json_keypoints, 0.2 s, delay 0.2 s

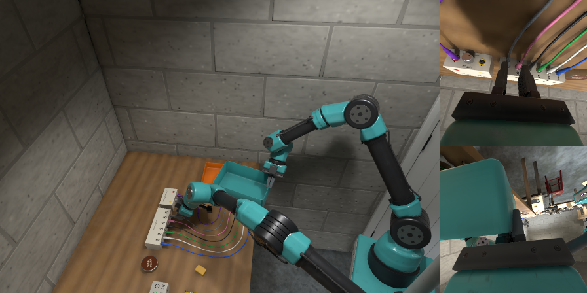R 570 -242 943, 0 65 -76, -100 0 -1, 3. L 891 26 883, 47 14 -87, -28 96 0, 22. Camera 374 652 2021, 32 -66 -68, -91 -42 -2
{"right": {"points": [569.0, -319.7, 1034.9, 581.0, -242.2, 943.4, 558.2, -242.2, 943.2]}, "left": {"points": [834.0, 9.2, 987.0, 884.7, 46.4, 882.7, 896.6, 5.7, 882.6]}}

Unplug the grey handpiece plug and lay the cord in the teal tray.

{"right": {"points": [534.7, -342.1, 1033.5, 525.8, -265.0, 941.4, 506.0, -270.1, 941.3]}, "left": {"points": [856.8, 2.2, 953.4, 912.2, 39.3, 851.7, 923.4, 1.4, 851.6]}}
